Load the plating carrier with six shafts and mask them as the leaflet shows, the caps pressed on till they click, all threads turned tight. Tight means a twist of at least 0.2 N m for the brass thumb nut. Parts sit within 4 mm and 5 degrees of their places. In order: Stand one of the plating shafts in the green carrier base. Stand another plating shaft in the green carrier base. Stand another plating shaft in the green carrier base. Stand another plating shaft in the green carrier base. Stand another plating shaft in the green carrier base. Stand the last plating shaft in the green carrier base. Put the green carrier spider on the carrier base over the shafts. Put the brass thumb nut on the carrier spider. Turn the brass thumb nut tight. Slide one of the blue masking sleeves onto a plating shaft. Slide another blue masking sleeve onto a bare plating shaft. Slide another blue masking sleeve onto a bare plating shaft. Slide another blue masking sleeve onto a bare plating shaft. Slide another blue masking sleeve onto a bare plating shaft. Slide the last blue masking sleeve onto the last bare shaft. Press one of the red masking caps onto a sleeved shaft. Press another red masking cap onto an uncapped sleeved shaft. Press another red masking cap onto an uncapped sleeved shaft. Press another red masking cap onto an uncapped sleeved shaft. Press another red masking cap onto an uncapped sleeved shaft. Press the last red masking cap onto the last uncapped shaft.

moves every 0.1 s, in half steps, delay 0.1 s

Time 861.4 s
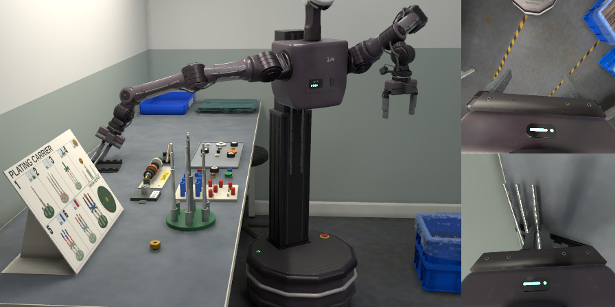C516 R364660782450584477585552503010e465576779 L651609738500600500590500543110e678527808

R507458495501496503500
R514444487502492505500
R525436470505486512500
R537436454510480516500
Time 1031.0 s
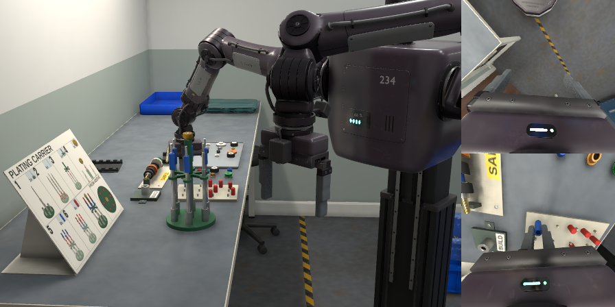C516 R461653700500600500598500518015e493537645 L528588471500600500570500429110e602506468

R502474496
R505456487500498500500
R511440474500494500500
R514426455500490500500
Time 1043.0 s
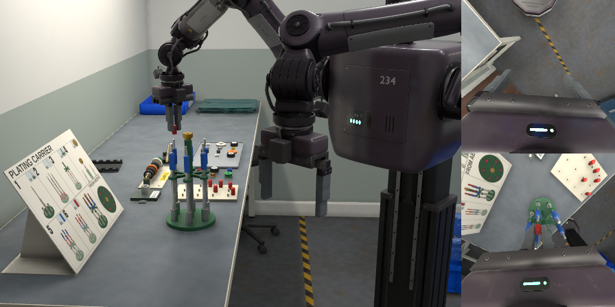C516 R459595636500600500578500563013e506494583 L527588471500600500570500429110e602506468

hold
hold
hold
R502500501
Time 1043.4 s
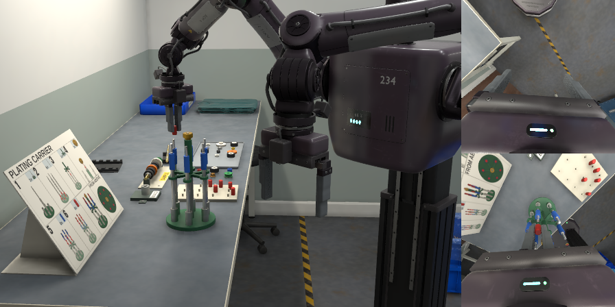C516 R459595636500600500578500562013e506494583 L528588471500600500570500429110e602506468

hold
hold
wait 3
R501500503
R500504504
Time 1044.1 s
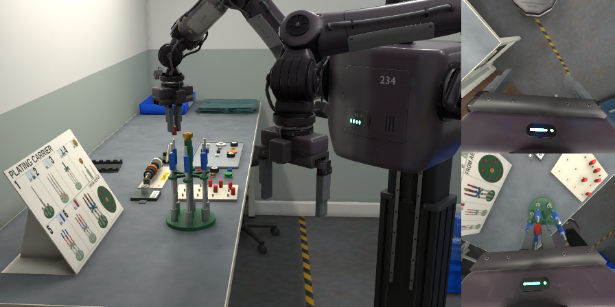C516 R459595636500600500578500562013e506494583 L528588471500600500570500429110e602506468

R499512506
R499520506
R500526504501500503500
R501528503
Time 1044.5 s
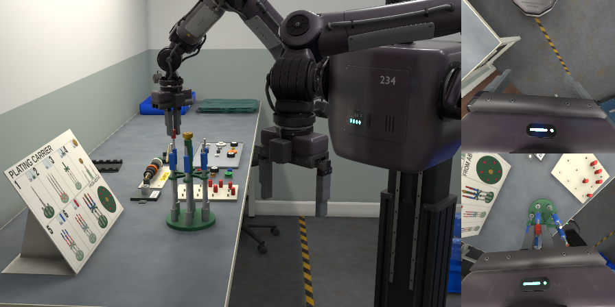C516 R458600638500600500578500562013e503496584 L528588471500600500570500429110e602506468

R504528502
R504526500
R503522499500500500500
R503520499
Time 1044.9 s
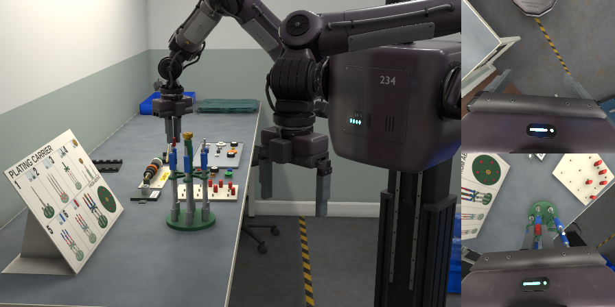C516 R458604638499600500578500563013e501498584 L528588471500600500570500429110e602506468

R503524499
R502526501
hold
hold
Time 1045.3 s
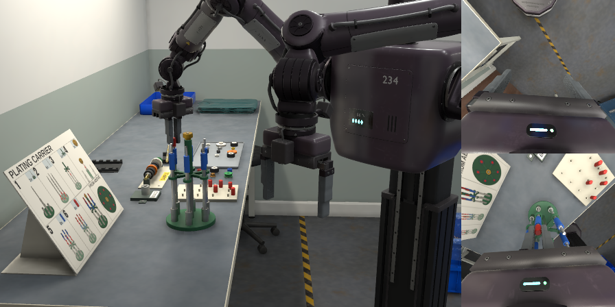C516 R458604638499600501578500563013e500499584 L528588471500600500570500429110e602506468

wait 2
R504518500
R504514500
R504510502
R504506502
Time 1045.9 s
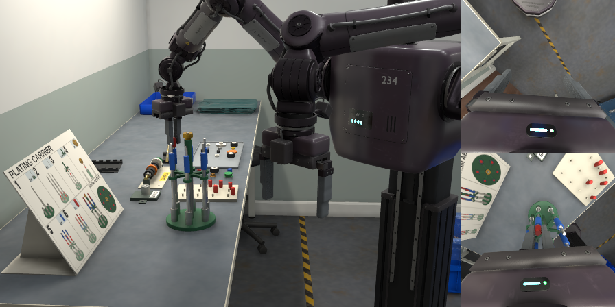C516 R458605638499600501578500563013e501499584 L528588471500600500570500429110e602506468

R504502500
R504498500498500499510
R504498500500500500508
hold
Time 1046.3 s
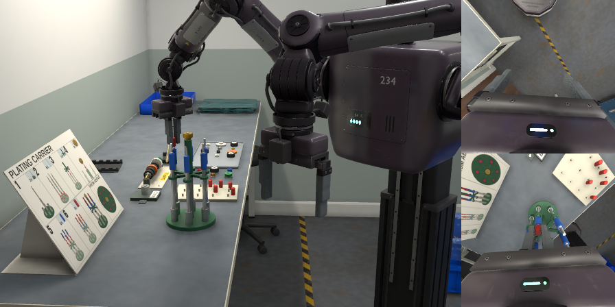C516 R458605638499600500578500563013e501498584 L527588471500600500570500429110e602506468

hold
hold
hold
hold
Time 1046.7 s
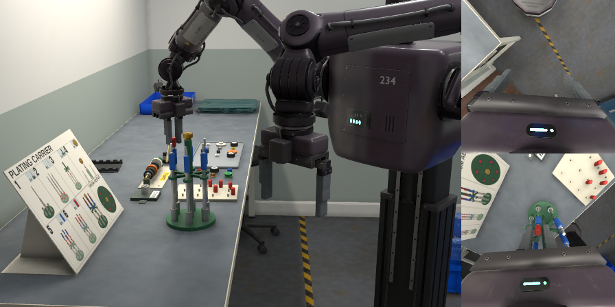C516 R458605638499600501578500563021e501498584 L528588471500600500570500429110e602506468

hold
R503486499
R503474504
R503468515500502500500
R503468533500506500500
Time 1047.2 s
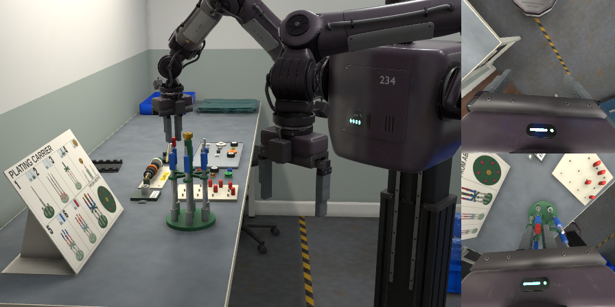C516 R458601638499600501578500562021e502497584 L528588471500600500570500429110e602506468

R504482558498512499500
R507502578498516499500
R517530585500518500500e476516564
R528550582502520501500
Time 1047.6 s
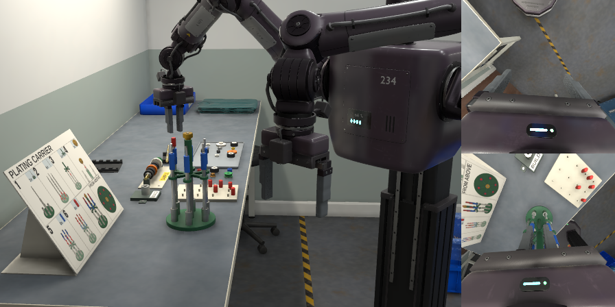C516 R459600652500600500584500554021e499498597 L528588471500600500570500429110e602506468

R540564570502520501500
R551574562500520500500
R556580558500520500500
R557582556502520501500
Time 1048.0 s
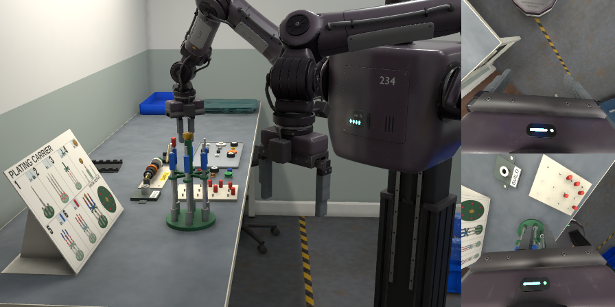C516 R468615668500600500591500541021e493505610 L528588471500600500570500429110e602506468

R558582557502520501500
R557582554500520500500
R553578550500520500500
R545572543502516501500
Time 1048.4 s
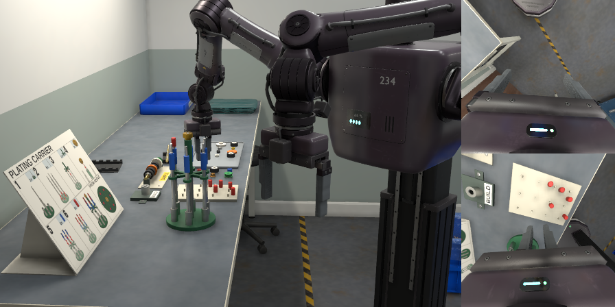C516 R480634680500600500597500526021e489516624 L528588471500600500570500429110e602506468

R534560531501512503500
R521546520500508500500
R512530508500504500500
R505516503
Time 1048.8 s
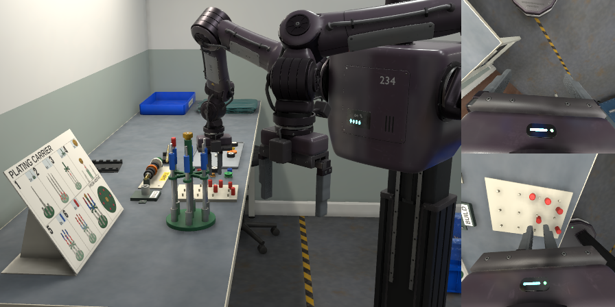C516 R486646686500600500598500518021e490524633 L528588471500600500570500429110e602506468

R503506499
hold
hold
R502498501
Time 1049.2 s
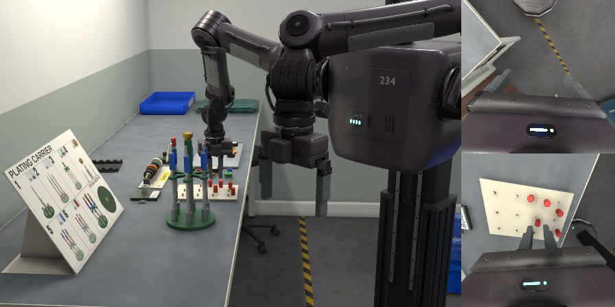C516 R486648686500600500598500518021e489524633 L528588471500600500570500429110e602506468

hold
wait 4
R503504499
R503510499
R501520498
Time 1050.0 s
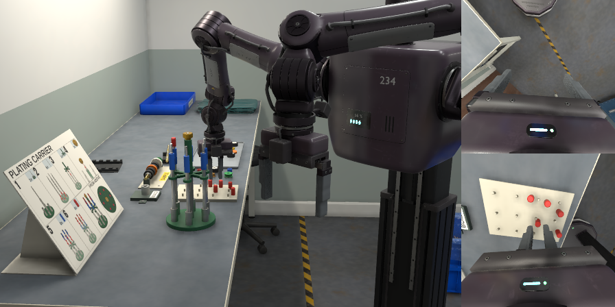C516 R486649686500600500598500518021e489525634 L528588471500600500570500429110e602506468

R501528498
R503530499
R503528499
R503522499
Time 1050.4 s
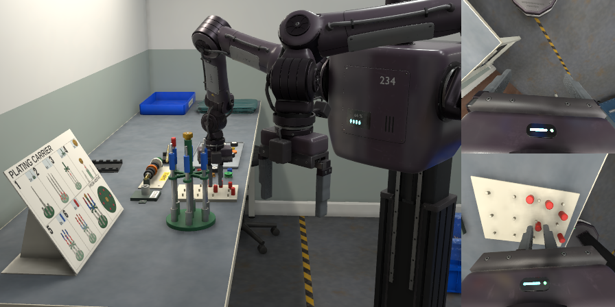C516 R486656686500600500598500518021e490529636 L528588471500600500570500429110e602506468

R503514499
hold
hold
R502498501500500500479
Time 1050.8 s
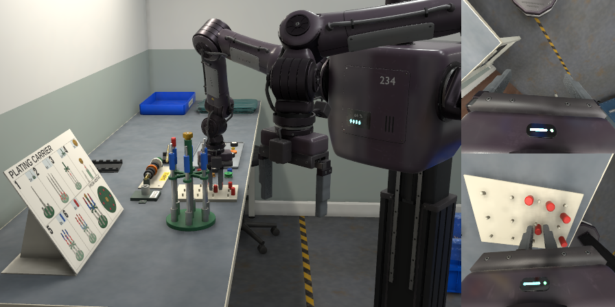C516 R486658686500600500598500518021e490530637 L528588471500600500570500429110e602506468

hold
hold
hold
hold
R503498499
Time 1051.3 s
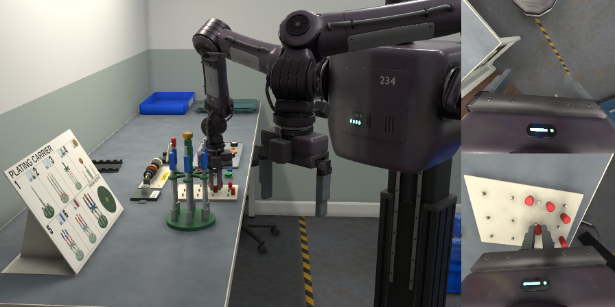C516 R486658686500600500598500518013e490530637 L528588471500600500570500429110e602506468

hold
hold
R503488499
R501476498
R499458493500498500500
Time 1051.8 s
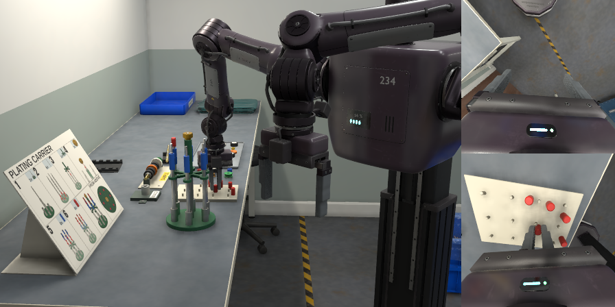C516 R486656686500600500598500518013e490528636 L528588471500600500570500429110e602506468

R498438483500494500500
R492422471500492500500
R489412461500490500500
R488406453500488500500e509434430
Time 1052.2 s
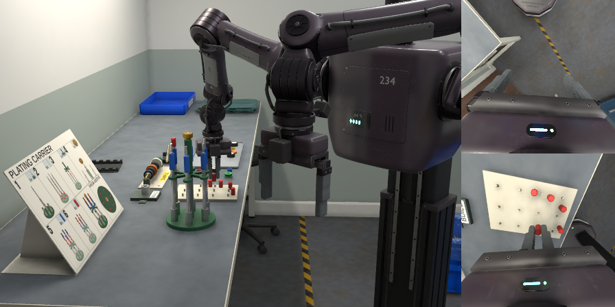C516 R484642681500600500597500522013e489518625 L528588471500600500570500429110e602506468

R485404450500488500500
R484404449498486499500
R484404449498486499500
R482408443498488499500
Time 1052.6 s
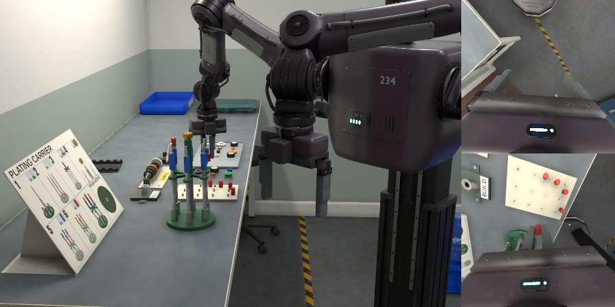C516 R480621670500600501595500532013e493504608 L528588471500600500570500429110e602506468

R480414438498488499500
R478420433500486500500
R479426428500486500500
R478436430497488501500
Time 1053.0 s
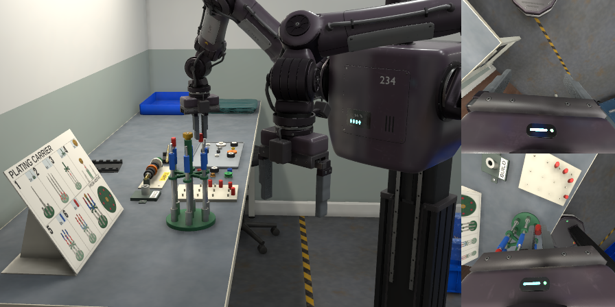C516 R475603656500600501591500542013e502495590 L528588471500600500570500429110e602506468

R479448440497490501500
R487470455500492500500
R492490471
R497504487500498500500
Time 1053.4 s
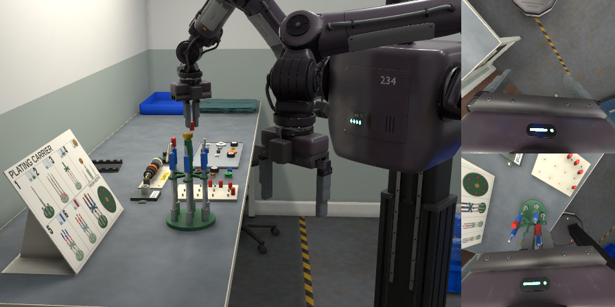C516 R471594643500600501588500548013e508493582 L528588471500600500570500429110e602506468

R501508498
hold
R503500499
hold
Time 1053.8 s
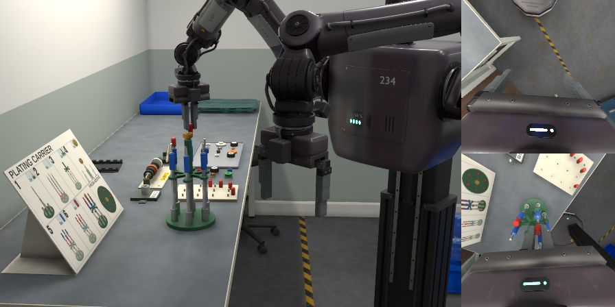C516 R470595643500600500588500548013e507493582 L527588471500600500570500429110e602506468

hold
hold
hold
hold
hold
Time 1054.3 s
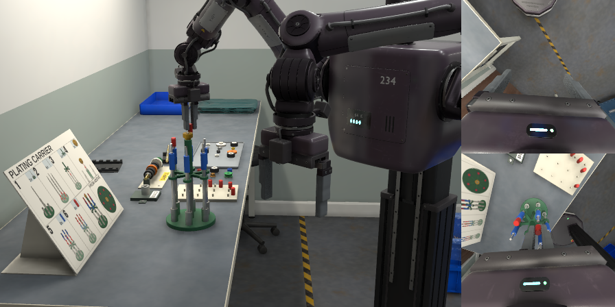C516 R470595642500600500588500548013e507493582 L528588471500600500570500429110e602506468

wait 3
R503502504
R502506505
R501512507
R498518508
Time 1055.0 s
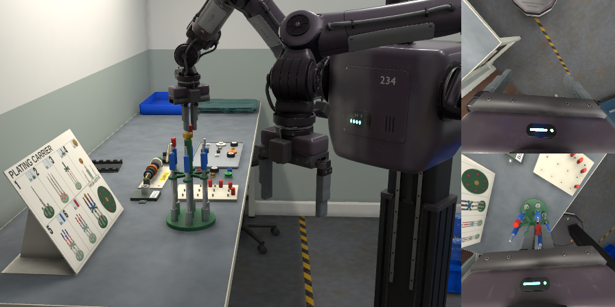C516 R470597643500600500588500548013e506494583 L528588471500600500570500429110e602506468

R499524506
R501528503
R504528500
R504526500
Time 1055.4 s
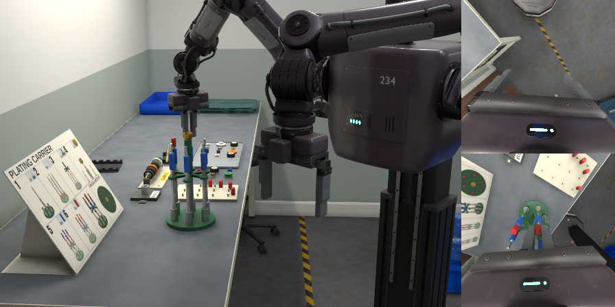C516 R470603644500600500588500548013e503496585 L528588471500600500570500429110e602506468

R503522499
R503520499498500499500e492504512
R504524500498500499500
R504526502
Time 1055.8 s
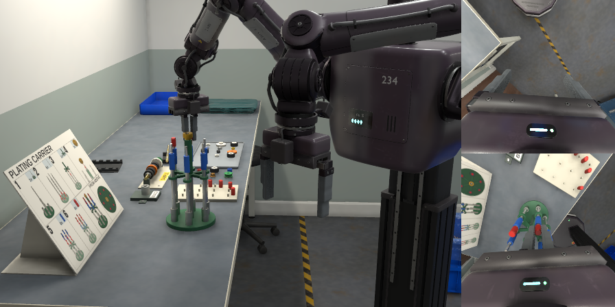C516 R470604644499600500587501549013e502496586 L528588471500600500570500429110e602506468

R502526501
hold
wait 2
R503518499
R503514499
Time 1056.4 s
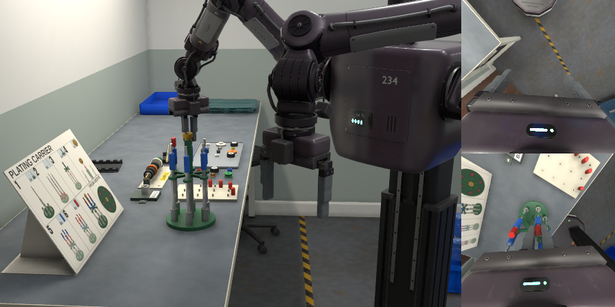C516 R470605644499600501587500549013e502497586 L528588471500600500570500429110e602506468

R504510500
R504506500
R504502500
R504498500498500499510
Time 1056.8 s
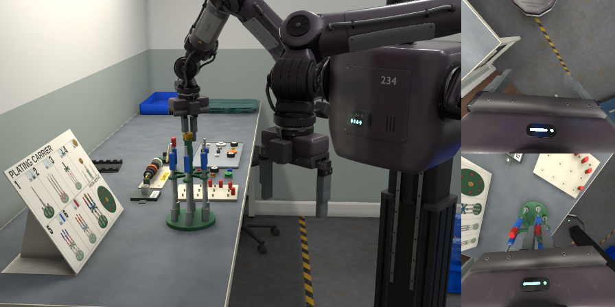C516 R469605644500600500587500549013e502497586 L528588471500600500570500429110e602506468

R504498500498500499508
hold
hold
hold
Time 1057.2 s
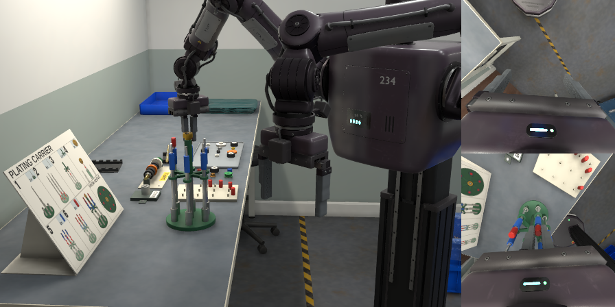C516 R469605644500600500587500548014e502496586 L528588471500600500570500429110e602506468

R503498499
hold
hold
R503488499
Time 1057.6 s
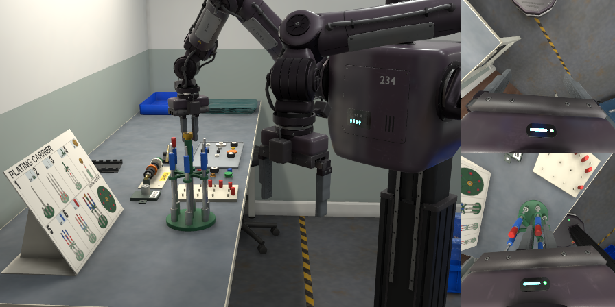C516 R470605644500600500587500549021e502496586 L528588471500600500570500429110e602506468

R504476502
R504468513502502501500
R508470529502506501500
R510482550500510500500
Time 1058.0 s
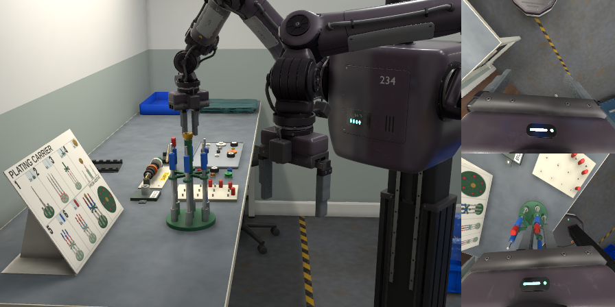C516 R470599647500600500588500547021e504495587 L528588471500600500570500429110e602506468

R515500566498514499500
R526528572499518502500
R537550568500522500500
R548566556500522500500
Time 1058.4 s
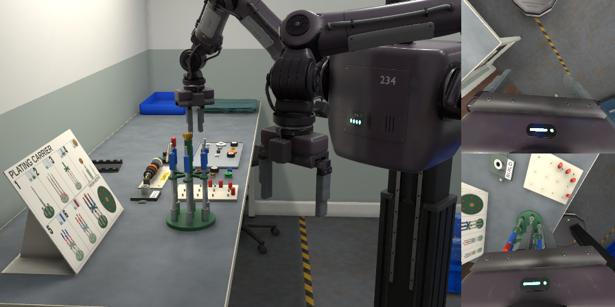C516 R475604662500600499594500534021e499497600 L527588471500600500570500429110e602506468

R554576544502522501500
R560582536502522501500
R560582536502520501500
R562584537502520501500
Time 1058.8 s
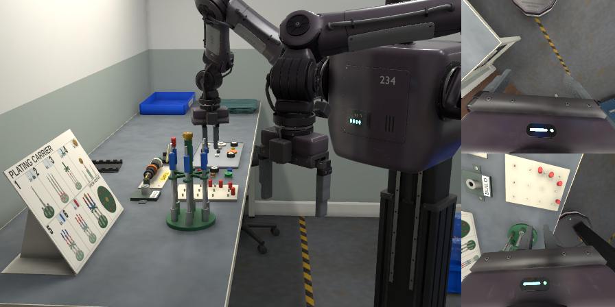C516 R487622671500600500598500519021e493505612 L528588471500600500570500429110e602506468

R560584536500522500500
R553578532500520500500
R545572526502516501500
R534558517502510501500
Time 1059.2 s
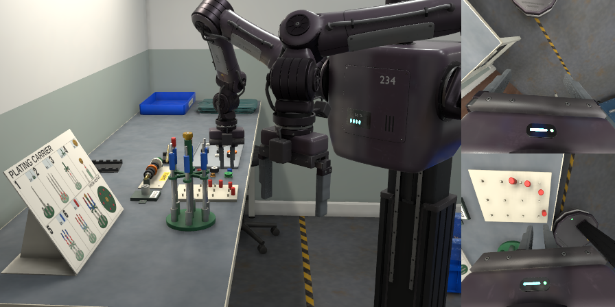C516 R498641678500600500600500504021e490516627 L528588471500600500570500429110e602506468

R521544511500506500500
R511528505
R504514500
R502504501
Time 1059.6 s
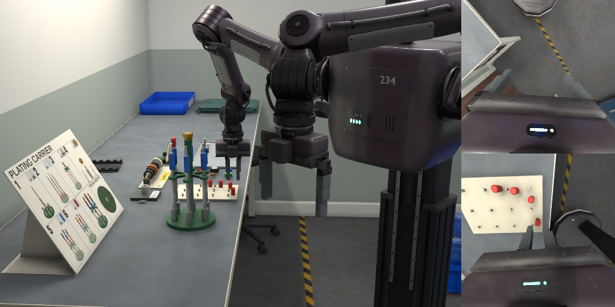C516 R501648679500600500600500501021e490521632 L528588471500600500570500429110e602506468

R502500501
hold
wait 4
R503504499
R503512499
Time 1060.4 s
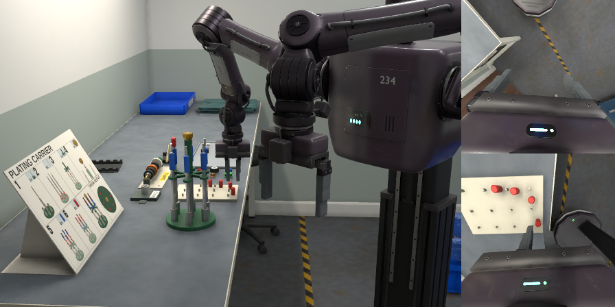C516 R501648680500600500600500501021e490521632 L528588471500600500570500429110e602506468

R503520499
R501526498
R502530496
R503530499
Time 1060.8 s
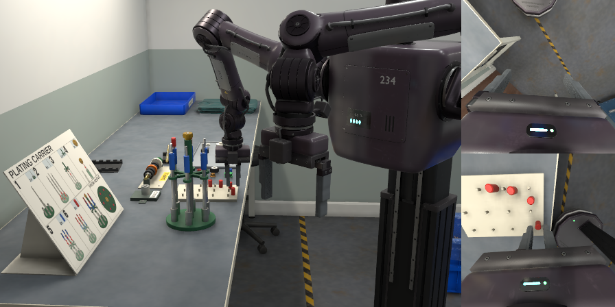C516 R501654679500600500600500501021e490525635 L528588471500600500570500429110e602506468

R503522499
R503514499
hold
R502500501
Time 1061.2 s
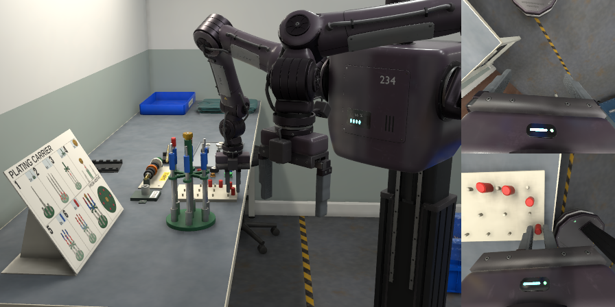C516 R501658679500600500600500501021e491527637 L528588471500600500570500429110e602506468

R502498501502502501479
hold
R503498499500500500500
hold
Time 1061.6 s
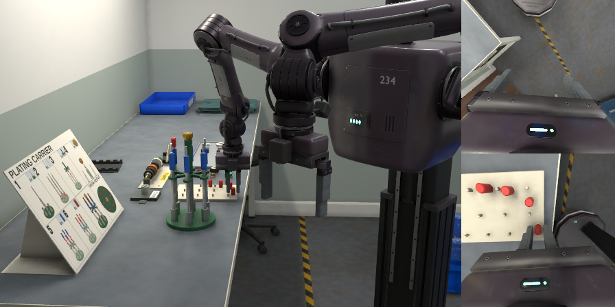C516 R501658679500600500600500500014e491527637 L528588471500600500570500429110e602506468

hold
R502498501
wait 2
R503488499
R501476498
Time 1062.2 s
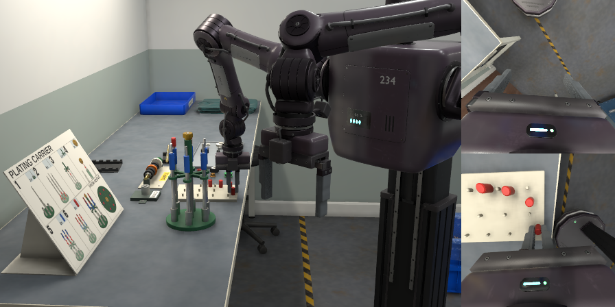C516 R501658679500600500600500501013e490526636 L528588471500600500570500429110e602506468

R496456491500496500500
R489438481500490500500e500454460
R480422469500484500500
R472414459500480500500
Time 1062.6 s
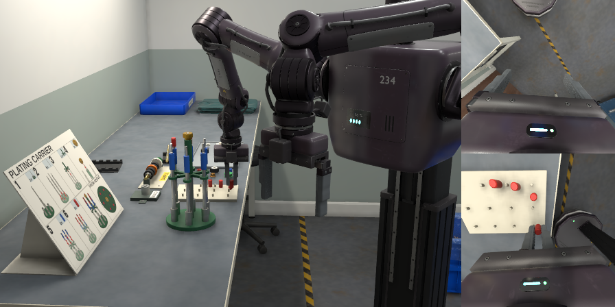C516 R498647676500600500600500506013e490517627 L528588471500600500570500429110e602506468

R468408452500476500500
R466408449498474499500
R464408448498474499500
R463408449497474501500
